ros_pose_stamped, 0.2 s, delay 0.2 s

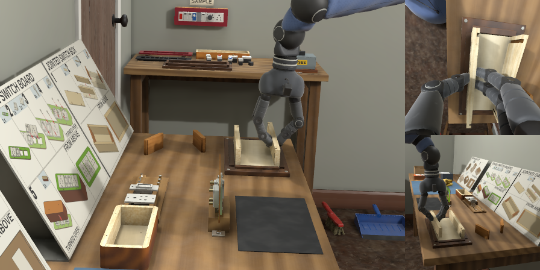R 480 -497 63, 8 -1 -100, 99 15 7, 5, tips 0 -15 175, 15 13 178, -15 13 177. Base. Camera 429 1156 503, 14 -96 -26, -99 -15 3
pose: {position: {x: 0.4805, y: -0.4967, z: 0.0628}, orientation: {x: 0.651, y: 0.758, z: 0.022, w: 0.032}}
gripper: {position: 0.0054}
thumb: {thumb_x: 0.0000, thumb_y: -0.0150, thumb_z: 0.1750}
index: {index_x: 0.0152, index_y: 0.0132, index_z: 0.1777}
middle: {middle_x: -0.0152, middle_y: 0.0127, middle_z: 0.1772}
base: {forward: 0.0000, left: 0.0000, turn_left: 0.000}

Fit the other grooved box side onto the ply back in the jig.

pose: {position: {x: 0.4804, y: -0.4976, z: 0.0702}, orientation: {x: 0.651, y: 0.758, z: 0.026, w: 0.029}}
gripper: {position: 0.0000}
thumb: {thumb_x: 0.0000, thumb_y: 0.0088, thumb_z: 0.1621}
index: {index_x: 0.0152, index_y: -0.0072, index_z: 0.1682}
middle: {middle_x: -0.0152, middle_y: -0.0082, middle_z: 0.1678}
base: {forward: 0.0001, left: 0.0000, turn_left: 0.000}
